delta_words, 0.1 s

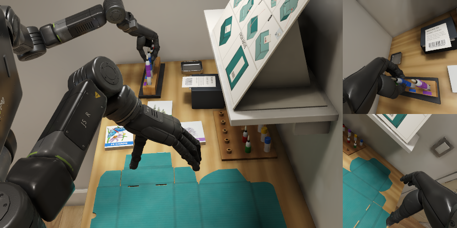R -41 545 681, 0 100 0, 100 0 9, 96, tips 15 -12 123, 21 106 124, 4 106 125, -13 107 122, -28 104 102. L -114 680 1444, -1 100 0, -87 -1 -49, 8, tips 16 -35 124, 23 -58 125, 5 -58 125, -10 -43 57, -22 -42 52. Base. Camera 807, -3 54 84, 100 5 0

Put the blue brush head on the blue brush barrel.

R right 0 L left 1 down 1 away 1 cw 27 close 8t500484495i498508497m500508497r500500500l500500499 B500500500
